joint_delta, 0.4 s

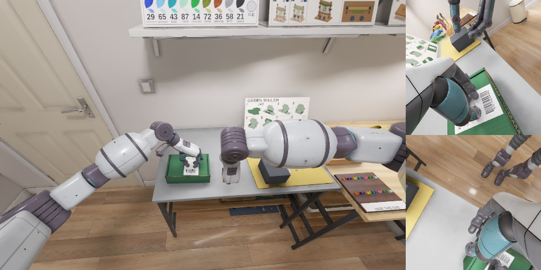R joints 87 50 -93 130 60 -84 -94, 537 -149 973, 75 -4 -66, -66 4 -75, 20, tips 21 38 154, 30 78 154, 6 78 155. L joints 58 34 -56 97 80 -70 -45, 618 19 889, 0 -1 -100, 3 100 -1, 16, tips 21 -40 153, 30 -76 155, 6 -76 154. Torso joints 540. Base. Camera 148 -6 1524, 74 -6 -67, -8 -100 0

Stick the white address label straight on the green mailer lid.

R500500500501500499501499t500500500i500500500m500500499 L494516504540497496525500t501499500i500500499m500501500 B500500500
